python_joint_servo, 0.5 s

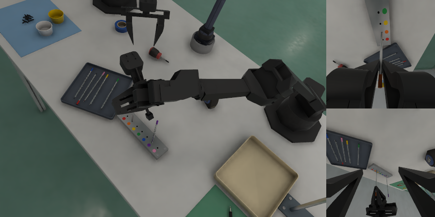R joints 62 3 104 -15 43 28, 312 -77 165, 40 36 -84, -68 73 0, 66. L joints 35 53 28 29 90 -73, 491 43 130, -17 -47 -86, 94 -34 0, 4. Camera 785 295 713, -48 -25 -84, -63 77 14
right.servo_j([1.081, 0.052, 1.816, -0.269, 0.749, 0.482])
right.gripper.move(0.066)
left.servo_j([0.617, 0.927, 0.493, 0.507, 1.571, -1.265])
left.gripper.move(0.004)

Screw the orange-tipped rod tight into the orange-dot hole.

left.servo_j([0.674, 0.625, 0.993, 0.336, 1.105, -0.718])
left.gripper.move(0.019)
